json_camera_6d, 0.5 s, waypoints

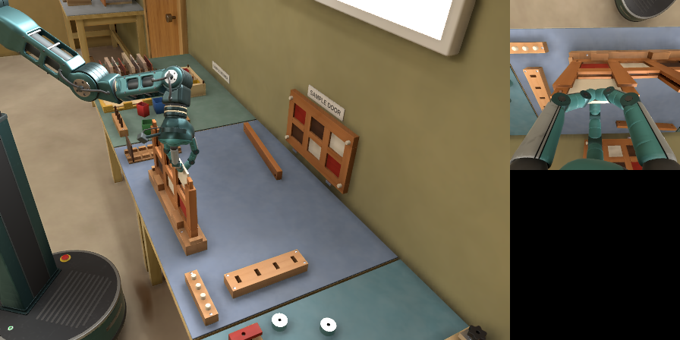R -211 -10 1186, 0 80 60, 7 -60 80, 1, tips 0 -5 151, 6 3 150, -12 7 152. Base. Camera 939, 4 -82 -57
{"arm": {"position": [-0.211, -0.010, 1.186], "rotation": [-0.997, -0.045, 0.059, 0.074, -0.596, 0.799], "gripper": 0.001, "thumb": [0.000, -0.005, 0.151], "index": [0.006, 0.003, 0.150], "middle": [-0.012, 0.007, 0.152]}, "base": [0.000, 0.000, 0.000]}

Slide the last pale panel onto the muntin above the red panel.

{"arm": {"position": [-0.213, 0.019, 1.206], "rotation": [-0.998, -0.040, 0.052, 0.066, -0.597, 0.800], "gripper": 0.027, "thumb": [0.000, 0.017, 0.135], "index": [-0.021, -0.012, 0.125], "middle": [0.021, -0.011, 0.126]}, "base": [0.000, 0.000, 0.000]}
